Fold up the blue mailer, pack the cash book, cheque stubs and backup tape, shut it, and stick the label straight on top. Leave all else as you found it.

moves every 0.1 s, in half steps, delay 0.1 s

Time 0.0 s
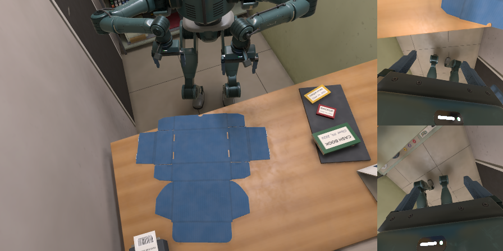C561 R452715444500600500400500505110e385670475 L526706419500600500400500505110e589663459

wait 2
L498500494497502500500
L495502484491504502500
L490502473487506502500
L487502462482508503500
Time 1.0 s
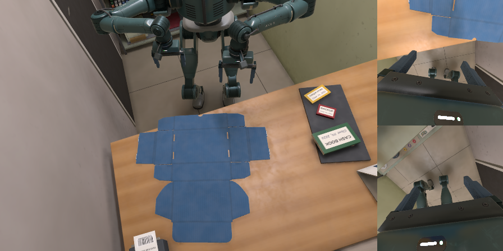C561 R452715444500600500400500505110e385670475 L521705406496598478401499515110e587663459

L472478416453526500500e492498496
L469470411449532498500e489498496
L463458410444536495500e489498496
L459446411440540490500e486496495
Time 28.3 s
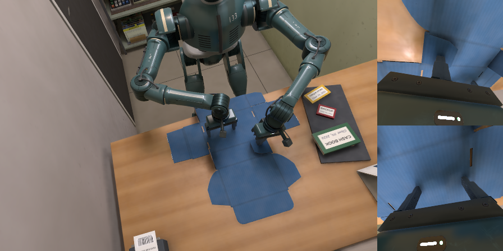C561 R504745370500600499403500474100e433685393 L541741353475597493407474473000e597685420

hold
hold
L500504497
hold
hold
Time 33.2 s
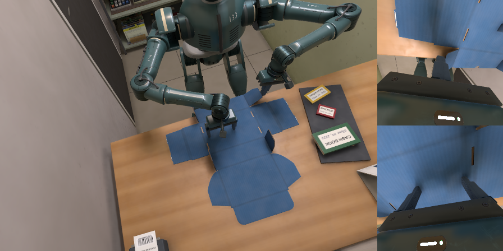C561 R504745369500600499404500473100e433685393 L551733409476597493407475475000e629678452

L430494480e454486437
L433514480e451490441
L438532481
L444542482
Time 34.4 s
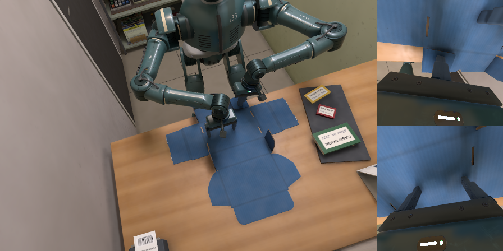C561 R504745369500600499404500473100e433685393 L527741402475597493407474474000e612680430

L542428513506474495500
L543434518513454490500
L535448521516442488500e506452518
L525464524516438488500e498456511
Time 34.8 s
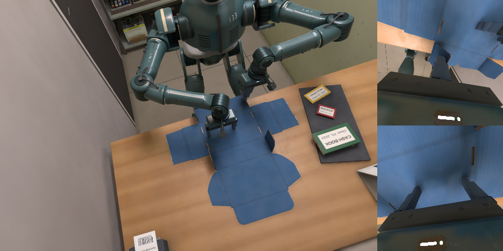C561 R504745369500600499404500473100e433685393 L535728405480598493412479457000e617673436

L511478529513438490500e494466505
L501488532510436490500e485470496
L492496533508436491500e481472492
L487500537508436491500e480472490
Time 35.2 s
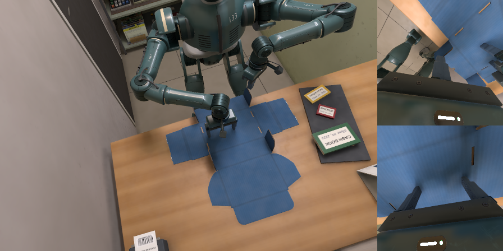C561 R504745369500600499404500473100e433685393 L538722411490599496440490421000e615665437

L487502537508434494500e480472493
L487506532508434494500
L489514526506434495500
L491524522505436496500
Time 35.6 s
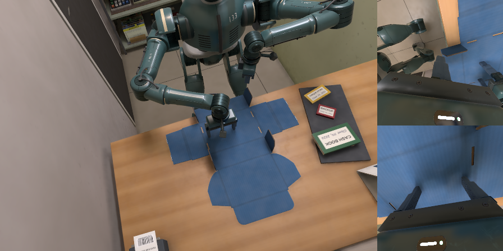C561 R504745369500600499404500473100e433685393 L535722419497600498483498402000e611659435

L495534514503436498500
L499544508502436499500e487500490
L500546503503442500500e491502492
L500538500501452502500
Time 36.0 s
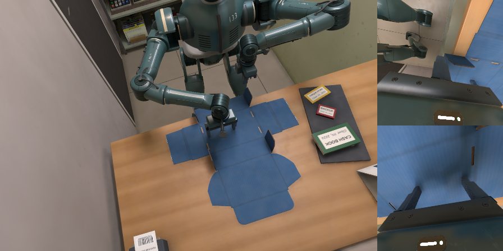C561 R504745369500600499404500473100e433685393 L534729423500600500530500404000e607658433

L499524498500472500500
L499510498500490500500
hold
hold
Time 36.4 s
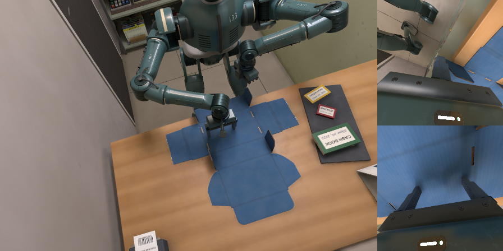C561 R504745369500600499404500473100e433685393 L534735423500600500551500414000e606659432

hold
hold
L500498500
hold
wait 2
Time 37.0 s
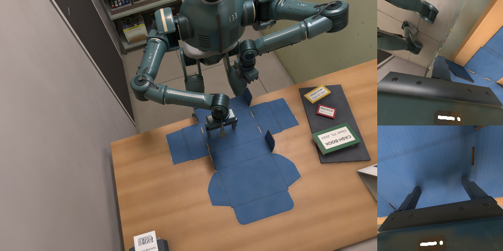C561 R504745369500600499404500473100e433685393 L534734423500600500550500414000e606659432

R500518503 L496502491500498500500
R500522503 L493500480
L499490471500498500500
L507478462
L513468458
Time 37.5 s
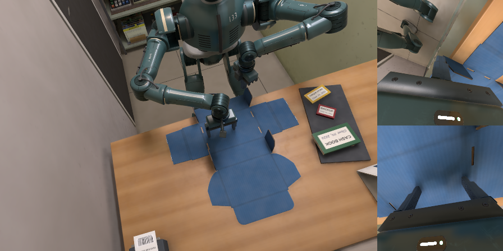C561 R504745369500600499404500473100e433685393 L533733420500600500551500414000e606659431

L514466455
L515470449
L515476444
L518486440
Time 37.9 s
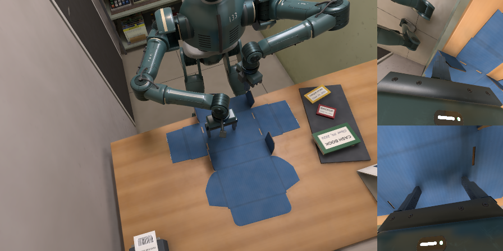C561 R504745369500600499403500474100e433685393 L536727411499600501551501414000e607658433

L516496438
L518506437499500498500
R498522504 L518518437
L519532441
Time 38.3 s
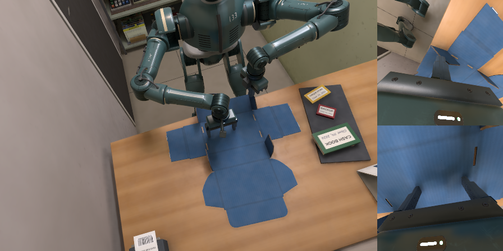C561 R504745369500600498403500474100e433685393 L539723400499600500551501414000e607659432

L517544450e493518488
L511546472
L507544492
hold
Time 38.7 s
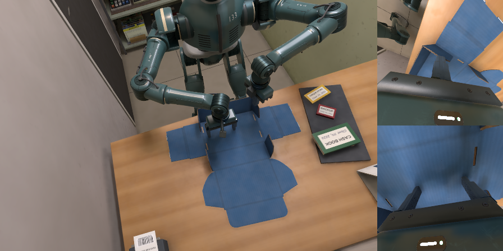C561 R504745369500600498403500474100e433685392 L541723390499600498552499414000e605660431

hold
L498510521
L498484524
L508470477
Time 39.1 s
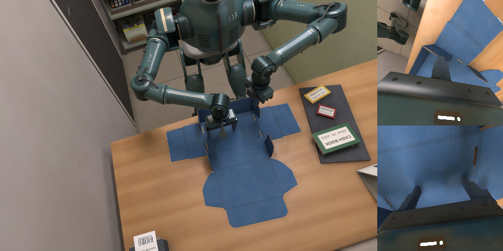C561 R504745369500600498403500474100e433685393 L541723391500600499552499414000e605659431

L522468422500500500500
L530484396497500500500
L532496392493500498500
L531504390489500496500
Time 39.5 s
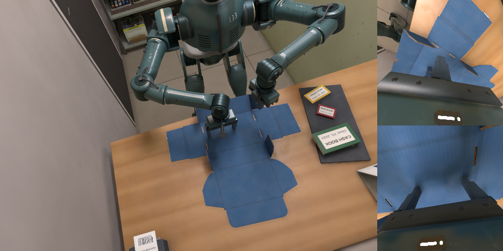C561 R504745369500600499403500474100e433685393 L545717379500600499552499414000e602660429

L531510390486500495500
L532514389486500495500e456516471
L531516390486500495500e450522470
L527532398488500497500e447530469
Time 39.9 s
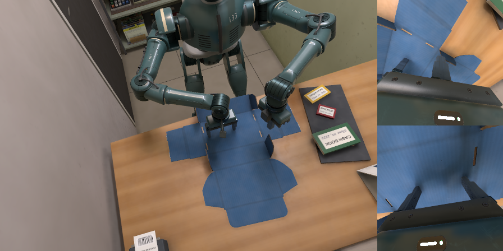C561 R504745369500600499403500474100e433685393 L551718356503600491552491415000e594663423

L522554416489500498500
L513572448
L505578479496500498500
L501552494
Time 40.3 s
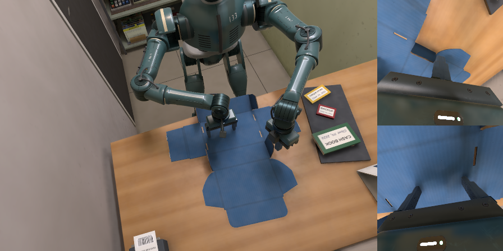C561 R504745369500600499403500474100e433685393 L556728340504599484552485416000e585671417

L499522498
L498510501
hold
L498506504
